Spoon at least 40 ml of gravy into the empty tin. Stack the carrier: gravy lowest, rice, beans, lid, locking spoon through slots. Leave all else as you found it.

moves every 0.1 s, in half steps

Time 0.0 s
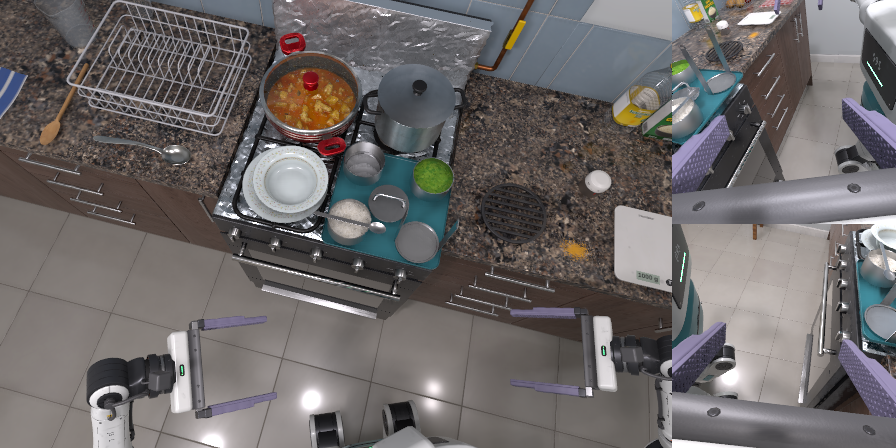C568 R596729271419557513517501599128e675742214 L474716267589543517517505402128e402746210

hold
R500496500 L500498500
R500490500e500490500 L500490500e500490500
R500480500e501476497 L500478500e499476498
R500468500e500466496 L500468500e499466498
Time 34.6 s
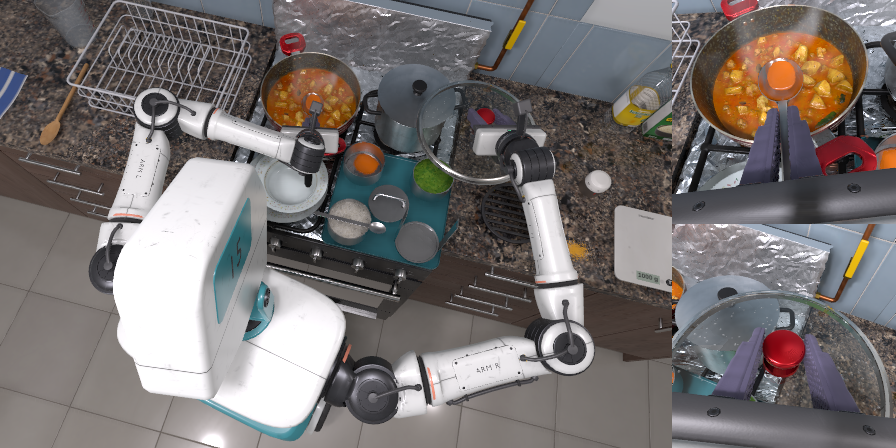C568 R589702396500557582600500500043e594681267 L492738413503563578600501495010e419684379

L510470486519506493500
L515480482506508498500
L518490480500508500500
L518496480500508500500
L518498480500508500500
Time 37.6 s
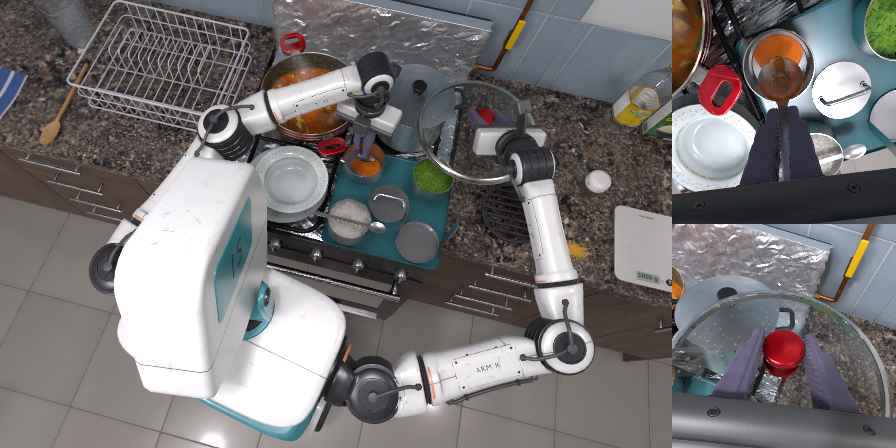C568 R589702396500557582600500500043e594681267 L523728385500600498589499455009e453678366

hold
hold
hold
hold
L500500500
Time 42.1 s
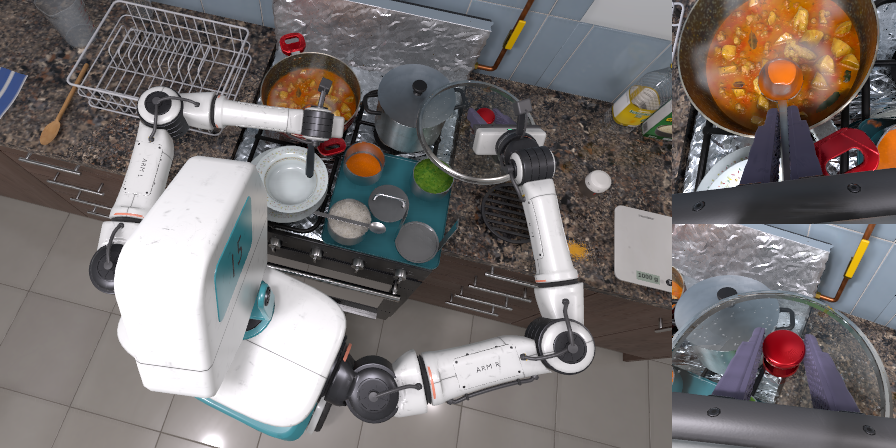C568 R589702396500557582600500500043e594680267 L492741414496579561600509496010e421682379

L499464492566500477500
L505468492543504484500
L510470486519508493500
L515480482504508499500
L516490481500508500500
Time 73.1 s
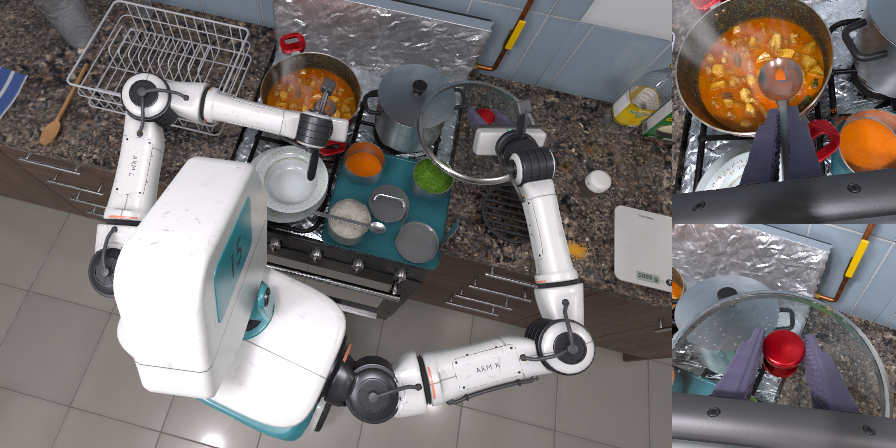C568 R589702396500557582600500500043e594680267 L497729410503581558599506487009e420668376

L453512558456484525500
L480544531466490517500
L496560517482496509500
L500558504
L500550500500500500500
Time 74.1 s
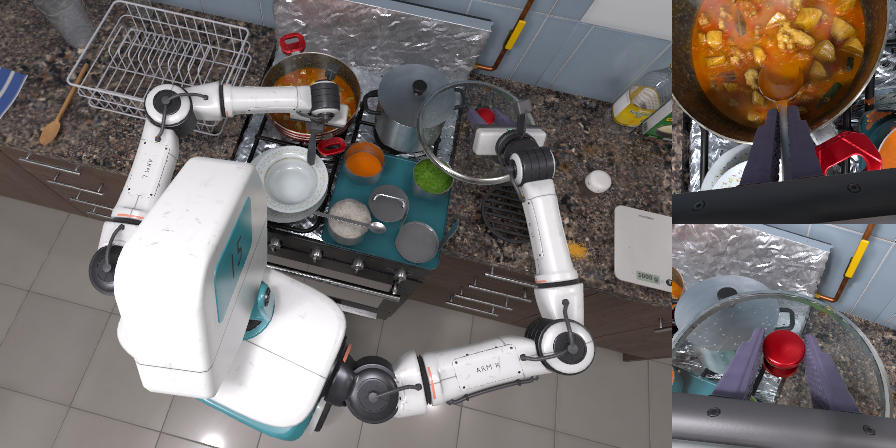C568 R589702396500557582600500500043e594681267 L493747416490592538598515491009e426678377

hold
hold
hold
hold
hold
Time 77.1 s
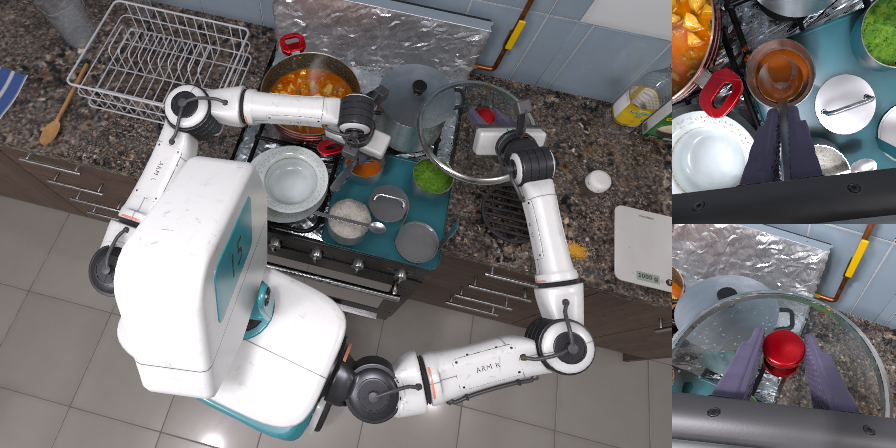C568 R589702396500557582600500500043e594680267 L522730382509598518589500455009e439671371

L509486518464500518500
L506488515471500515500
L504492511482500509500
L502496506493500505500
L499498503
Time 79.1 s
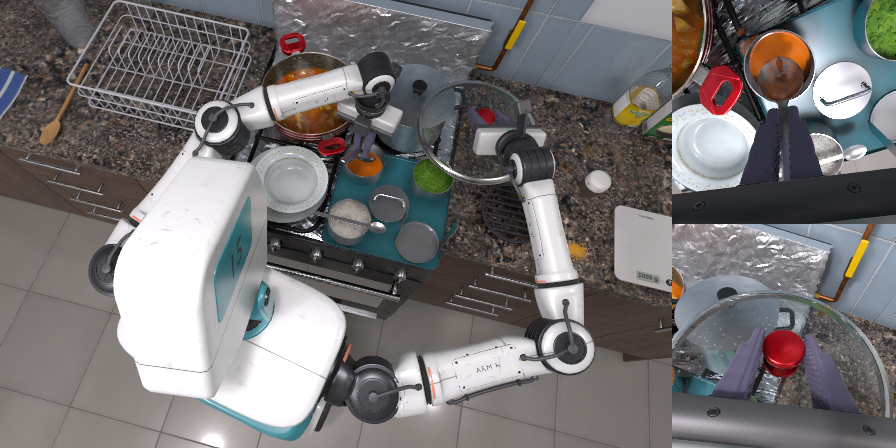C568 R589702396500557582600500500043e594680267 L523728385499600499589500455009e452674365

hold
hold
hold
hold
hold
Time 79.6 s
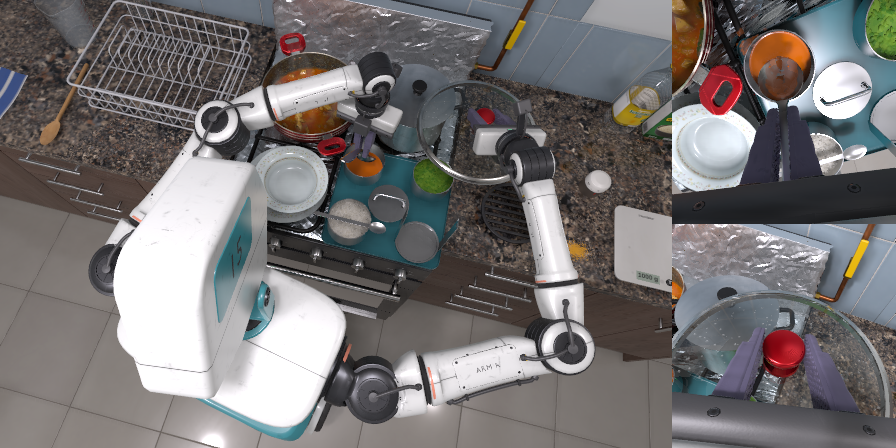C568 R589702396500557582600500500043e594680267 L523728385499600499589500455009e452674365

hold
hold
hold
hold
hold
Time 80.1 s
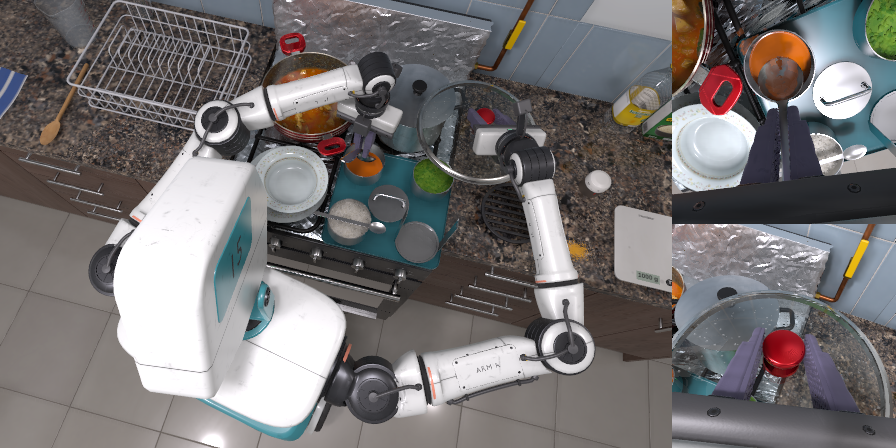C568 R589702396500557582600500500043e594680267 L523728385499600499589500455009e452674365

hold
hold
hold
hold
hold
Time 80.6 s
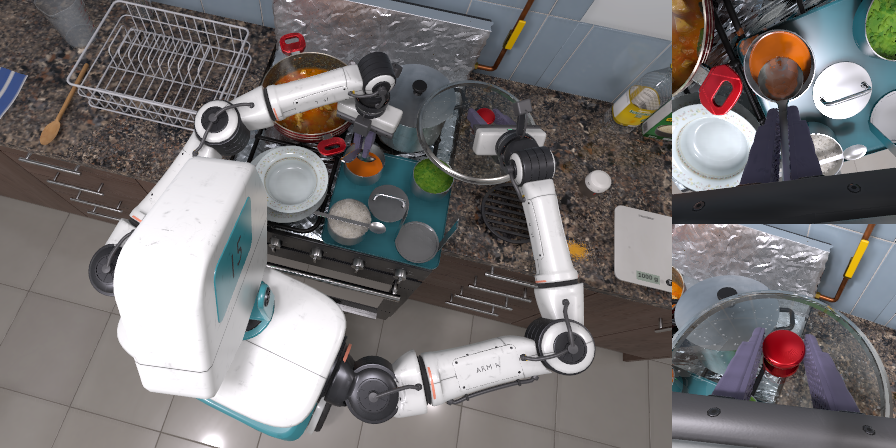C568 R589702396500557582600500500043e594680267 L523728385499600499589500455009e452674365

hold
hold
hold
hold
hold
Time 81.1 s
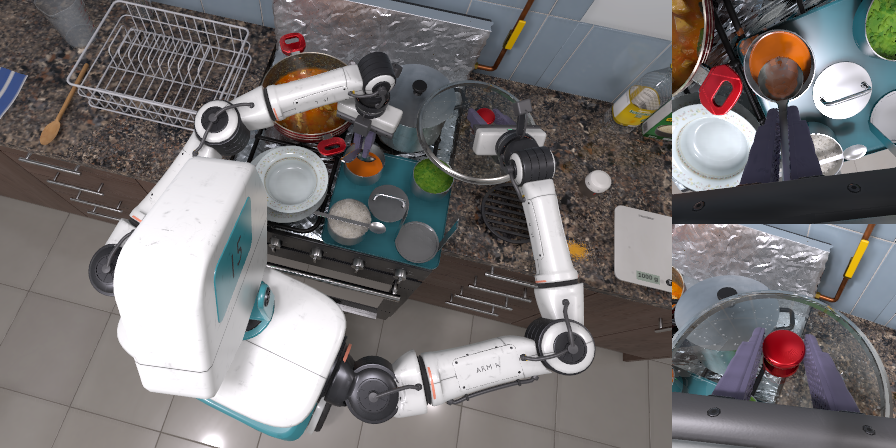C568 R589702396500557582600500500043e594680267 L523728385499600499589500455009e452674365

hold
hold
hold
hold
hold
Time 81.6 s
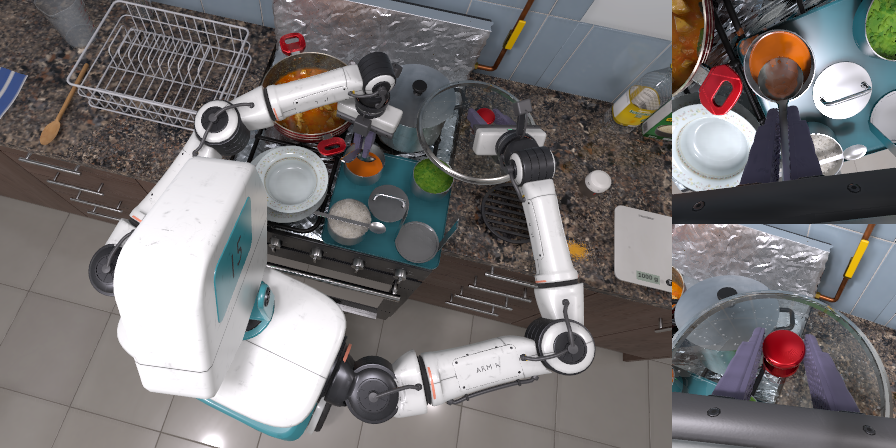C568 R589702396500557582600500500043e594680267 L523728385499600499589500455009e452674365

hold
hold
hold
hold
hold
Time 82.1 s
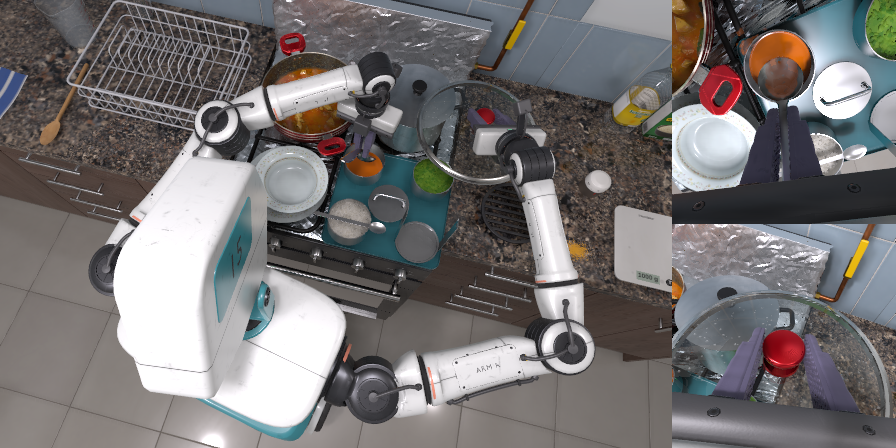C568 R589702396500557582600500500043e594680267 L523728385499600499589500455009e452674365

hold
hold
hold
hold
hold
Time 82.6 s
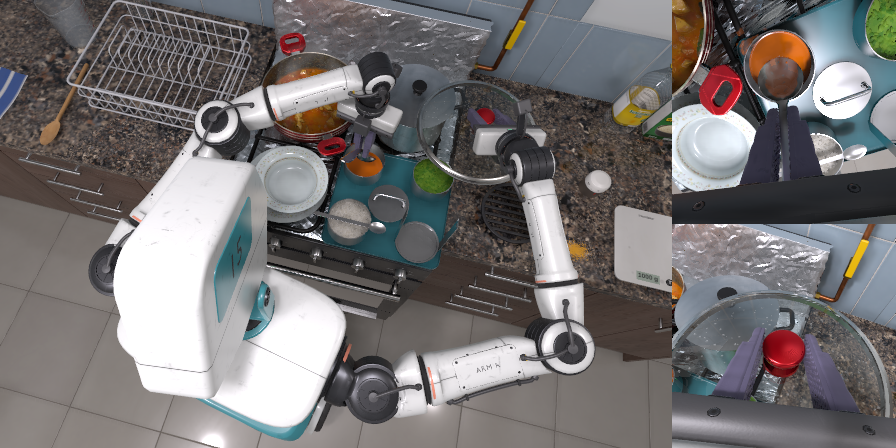C568 R589702396500557582600500500043e594680267 L523728385499600499589500455009e452674365

hold
hold
hold
hold
hold
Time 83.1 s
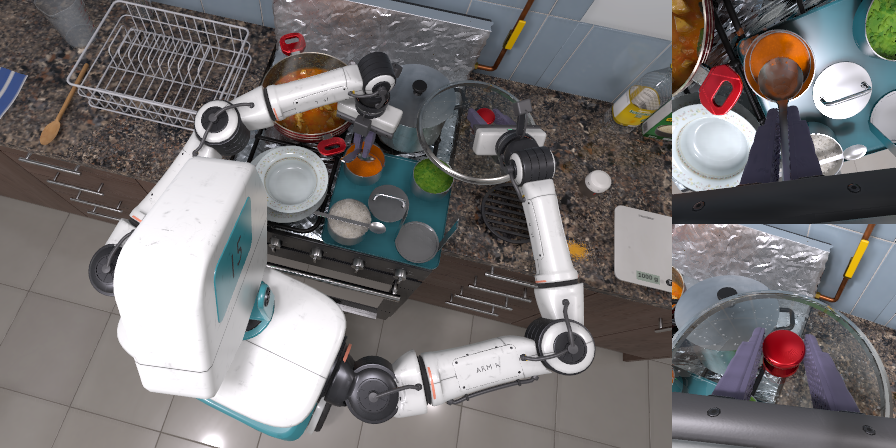C568 R589702396500557582600500500043e594680267 L523728385499600499589500455009e452674365

hold
hold
hold
hold
hold
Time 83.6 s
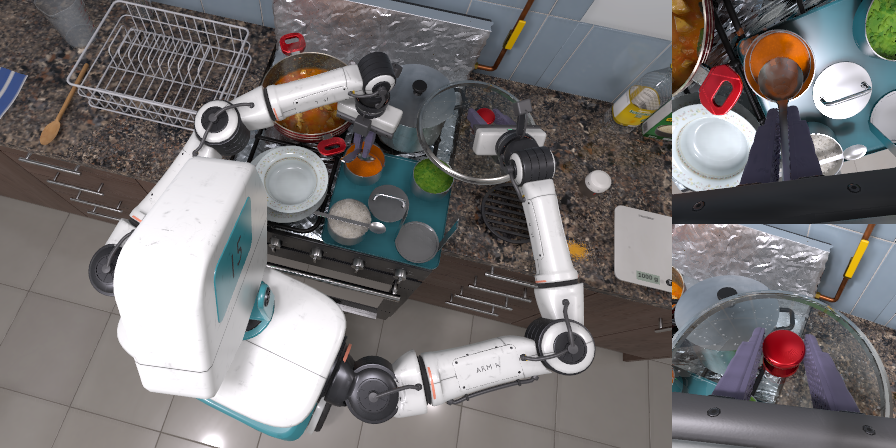C568 R589702396500557582600500500043e594680267 L523728385499600499589500455009e452674365

hold
R488496502 L499500496506500498500
R477496506500498500500 L496502495512500493500
R464494513500496500500 L493504494521500488500
R459494515500494500500 L492506490527500486500
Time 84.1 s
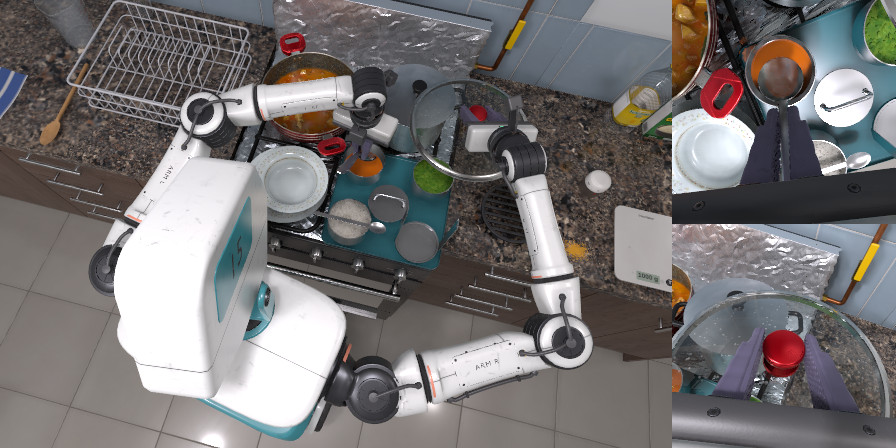C568 R583702398498557582600500502043e594680269 L522729384505599511589500455009e446673368

R451494518500494500500 L493506488530500484500
R443496519502494499500 L495506487532500484500
R438494523502492499500 L494506485532500482500
R436496524500492500500 L492506484530500483500
R436494524500492500500 L492504484530500484500
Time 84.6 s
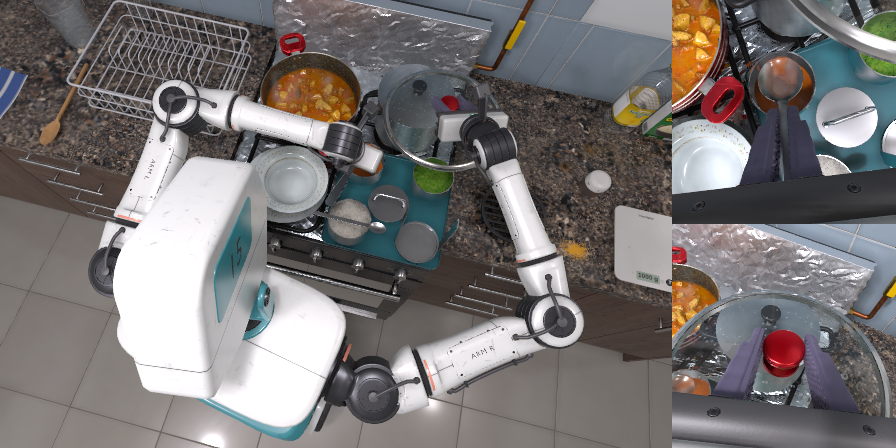C568 R567702404493558581600500509043e591679277 L521731381521589540589500455009e434669372

R436496524500492500500 L491504486532500484500
R436494524502492499500e484486532 L486500490532502484500
R436494524503494501500 L475498496530504484500e478482499
R436492524501492502500 L448494515523510487500
R436494524500492500500 L423488535514518493500
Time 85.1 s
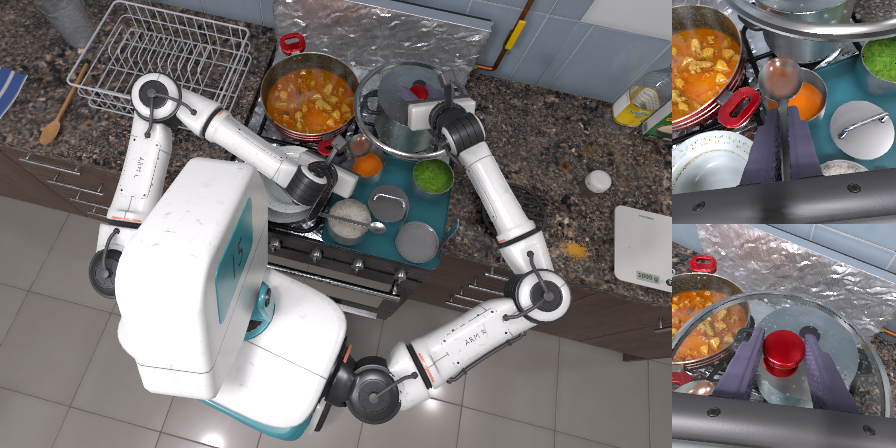C568 R550701411487557581599501516043e587676286 L512730381536571560586500449009e426665373

R434496524500492500500 L409484547507522497500
R434496523500492500500 L407484549502522499500e345508502
R438494523502494499500 L409484547500522500500e341516487
R438492523502494499500 L408484545500522500500e344528471
R436494524500492500500 L405486544501522502500e351534455
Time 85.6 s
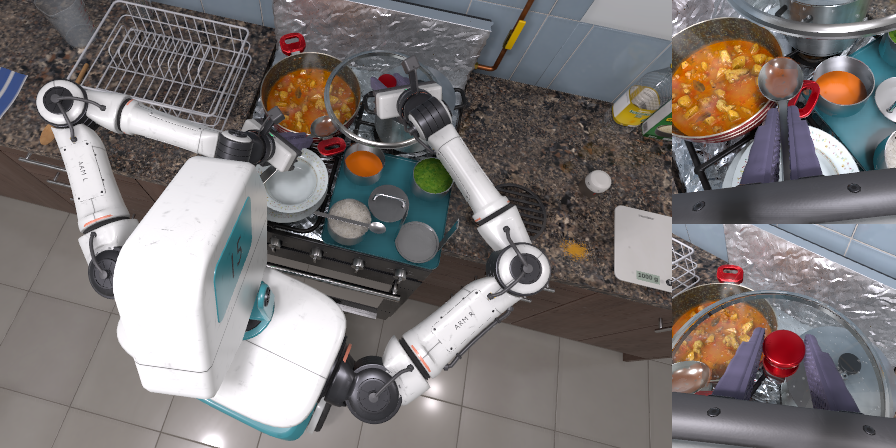C568 R533701418482558580597500523043e580674297 L487726394549570552573499432009e384670372

R436494524500492500500 L402488541500522500500e360542439
R438496523502492499500 L400490535500522500500e371550429
R438494523502492499500 L400492529501524502500e386556423
R438494523500492500500 L398494525501524502500e404556419
R436496524501494502500 L395496522500524500500
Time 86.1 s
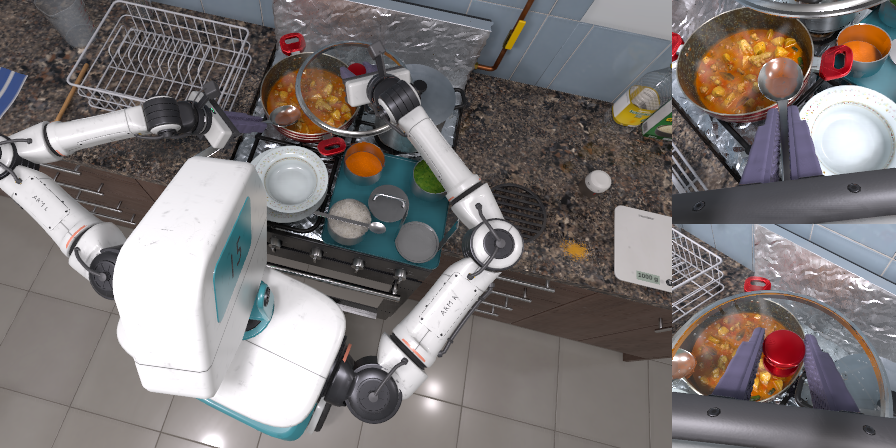C568 R515701425476558578595500530043e570673307 L460724402560570540556499417009e351683352

R439502525503494501500 L396498518501524502500
R442506528502494499500 L394500514501524502500
R445510531500496500500 L395502509501524502500
R446514533500496500500 L395502509503524501500
R451520535 L395502509503524501500
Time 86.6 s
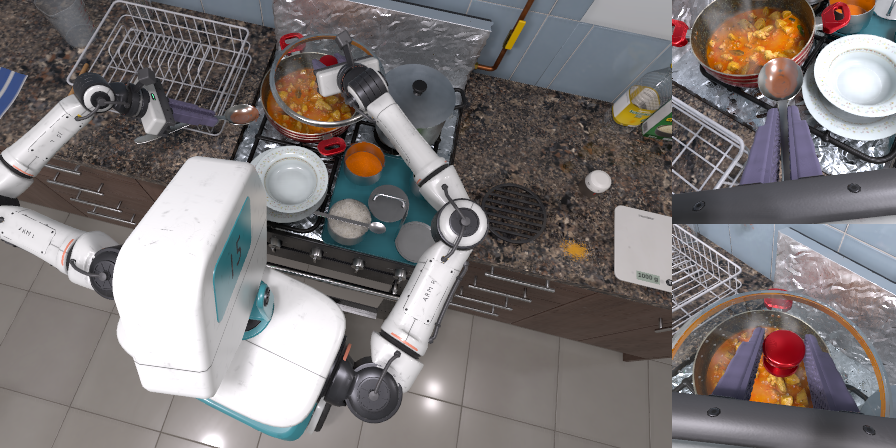C568 R499705434472558577594500534043e558675317 L430724406567569526537500407009e339696334

R458526535 L395502509501524502500
R460530536 L395502509501524502500e497518486
R463532537 L393502512501524502500
R466534534 L393502512501524502500
R469534531 L395504509499524503500
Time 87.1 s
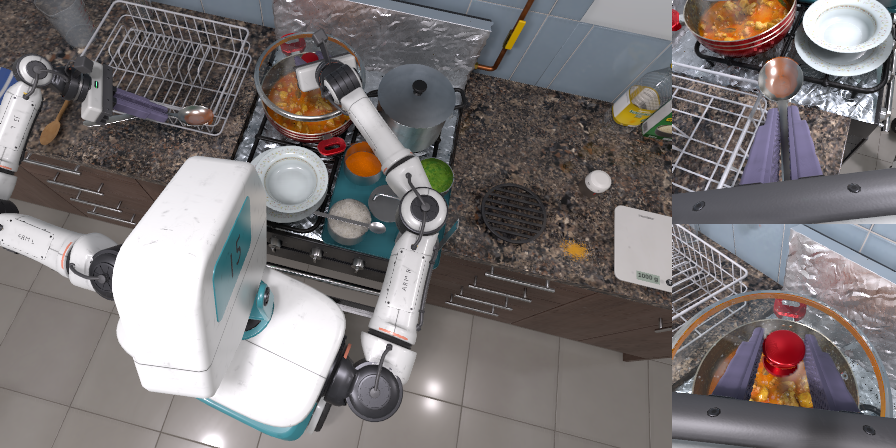C568 R489714444472558577594500534043e543681325 L401725409572569511515500401009e338699330

R481538522 L399516510500524500500
R490540514 L408532511499524498500
R501538508 L431558509500520494500
R502534506 L455580506501516491500
R506532504 L474592503500512489500
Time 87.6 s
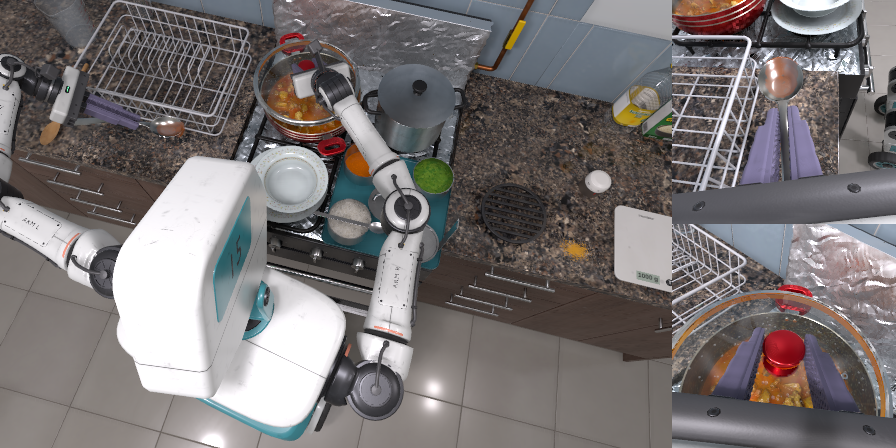C568 R487725448472557577594500534043e537688327 L382739411577563497496499400009e341694338

R505530502 L486592503500510487500
R509526501 L493588505500508489500
R511522500 L495582504501506491500
R511518500 L498572501500504496500
R509516501 L500562500499502498500
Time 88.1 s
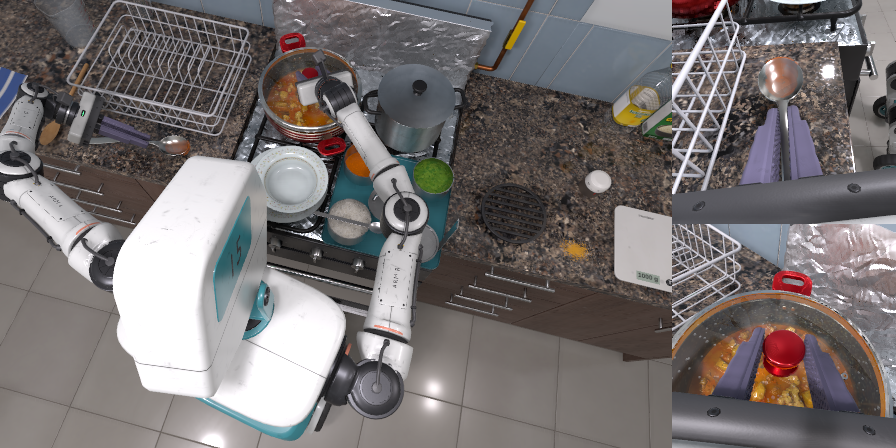C568 R489733449472557577594500534043e538692327 L380761412582556492490499400009e349695351

R506514498 L500546500
R502516499500500500540 L499534498502500499530
R499508498500500500540 L499516498
R497500499500500500540 L500504500
R499496498500500500540
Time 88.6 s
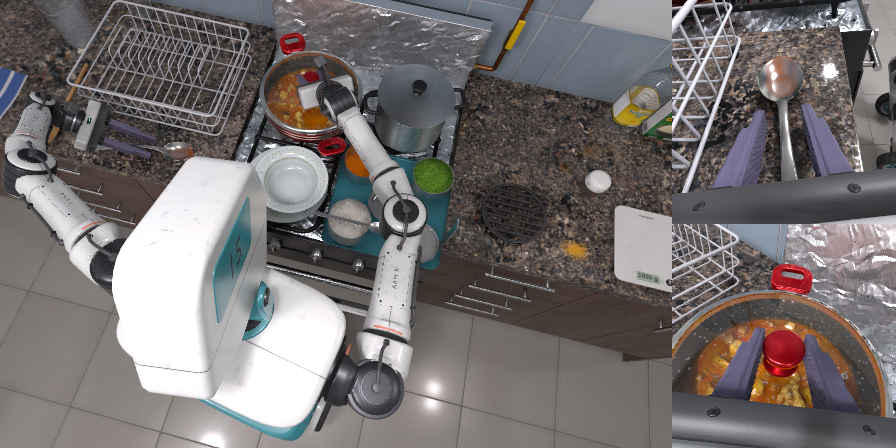C568 R490735449472557577594500534051e537694327 L380768412583556492490500400039e352699354

R499496498500500500540
R502502499500500500523
R500504500
hold
hold
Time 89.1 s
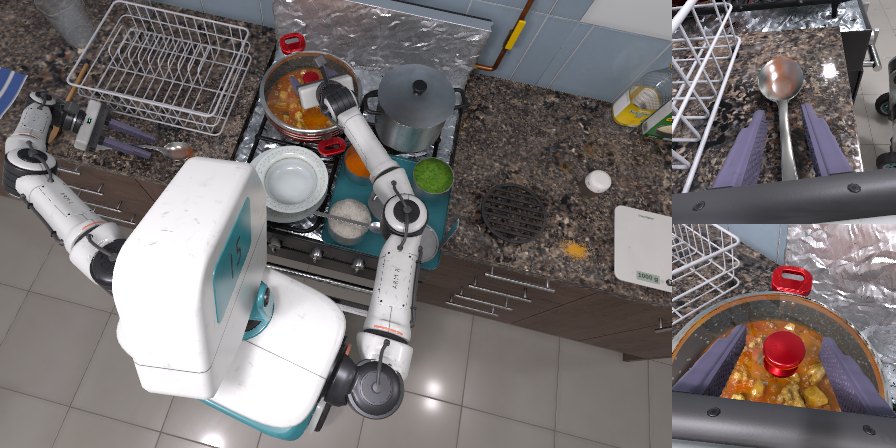C568 R490735449472557577594500534083e538694327 L380768411583556492490500400039e353699355

hold
hold
hold
hold
hold
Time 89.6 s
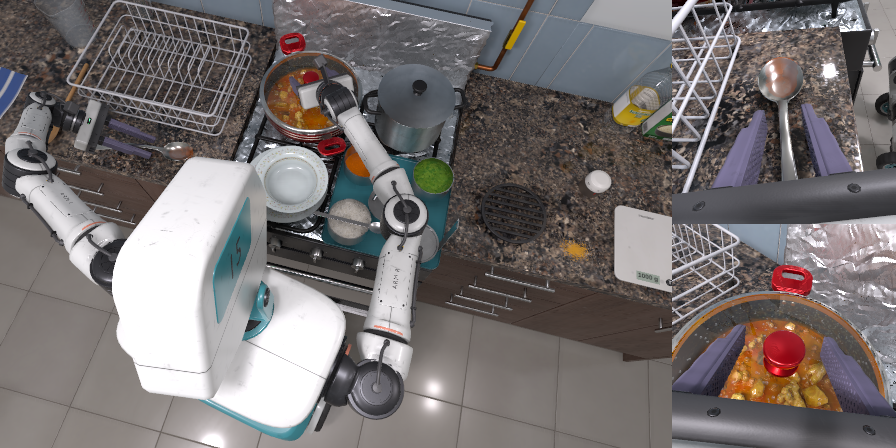C568 R490735448472557577594500534085e538694327 L380768411583556492490500400039e353699354

hold
R502502499
hold
hold
hold
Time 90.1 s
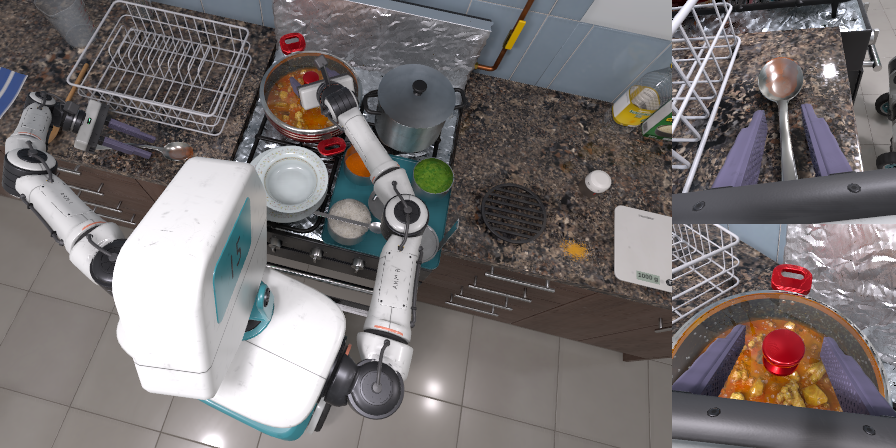C568 R490736448472557577594500534085e538694327 L380768411583556492490500400039e353699354

R502490495 L496482500
R504480488 L495458498
R508470480 L505434485
R510466475 L521422471
R512458470 L543428454500498500500
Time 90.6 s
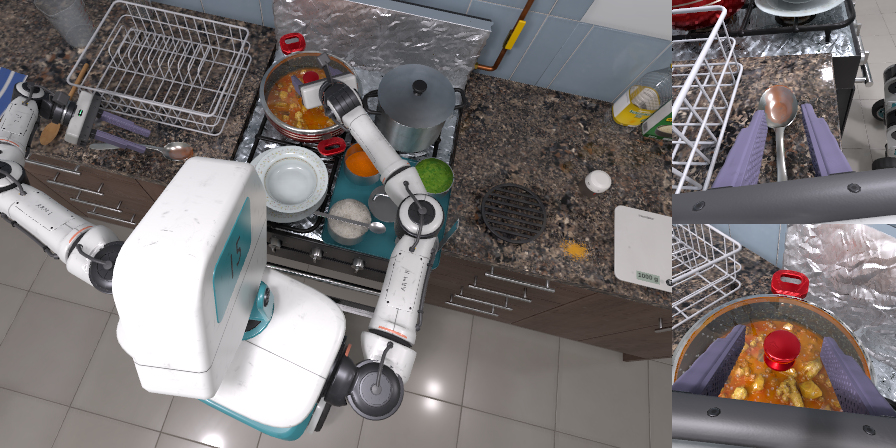C568 R492729444472557577594500534085e544690325 L383753407582556492491500400039e345694345

R513456465498498501540 L564442442500498500540
R521464458497494499540 L580452440499500498540
R529480451497492499540e557476470 L589458446499502496540
R534494447495490498540 L597462451498502494540
R534504449495488498532 L600466454497504493540
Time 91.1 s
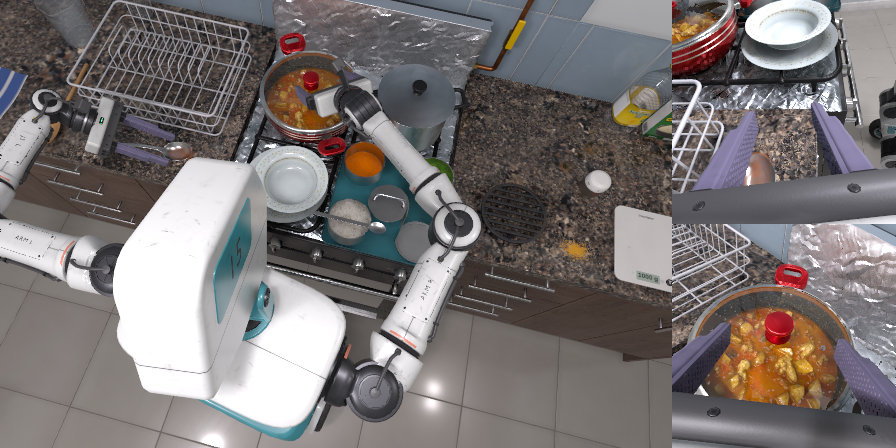C568 R499722431468559574592499540127e558683318 L406741393583555492491500400071e336698325

R534514449495486498500 L602470458497504493540
R537524450495484498500 L602472460497504493540
R537528450494484496500 L602470460499504492540
R537528450494484496500 L602470460499504492530
R537528450493484498500 L602470458497504493500
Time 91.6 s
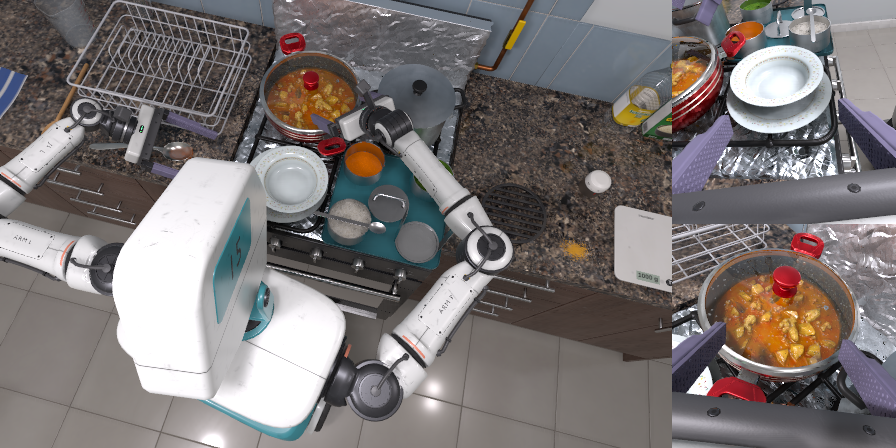C568 R509729417460564566585499553127e572687308 L434733382586549489487500401119e336697325

R538528452493484498500 L602470458497502493500
R539528449494484496500 L602470460500502494500
R537526450494484496500 L601470460500504494500
R536526453495486498500 L601470460500504494500
R535526455495486498500 L601470462500502494500
